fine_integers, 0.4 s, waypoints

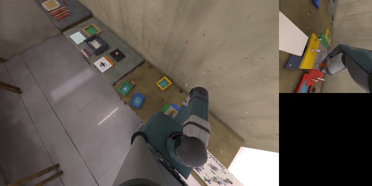R 287 28 941, 50 -40 -77, 61 79 -1, 5, tips 16 31 124, 16 57 126, 7 45 62. Base. Camera -18 210 1901, 27 24 -93, 66 -75 0
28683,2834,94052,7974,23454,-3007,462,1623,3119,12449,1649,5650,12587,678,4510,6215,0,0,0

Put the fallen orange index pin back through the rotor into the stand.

28695,2854,93038,7765,23454,-3044,0,1725,4514,12050,1846,4360,12084,673,4517,6301,-1,0,-2
